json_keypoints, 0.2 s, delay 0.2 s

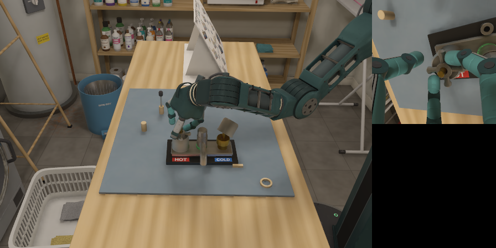R 595 268 101, 34 -20 -92, -78 50 -39, 33, tips 0 -24 152, 22 13 152, -22 13 152. Base. Camera 390 1001 680, 19 -78 -60, -97 -25 1
{"arm": {"points": [554.2, 291.9, 211.5, 615.2, 254.7, 111.5, 573.9, 281.1, 90.6], "thumb": [0.0, -24.3, 152.2], "index": [21.9, 12.6, 152.5], "middle": [-21.9, 12.6, 152.3]}, "base": [0.0, 0.0, 0.000]}

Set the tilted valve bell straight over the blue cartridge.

{"arm": {"points": [561.6, 263.9, 241.3, 616.8, 225.5, 138.4, 576.4, 255.3, 119.6], "thumb": [0.0, -25.9, 152.2], "index": [22.4, 13.2, 152.5], "middle": [-23.0, 13.3, 152.3]}}
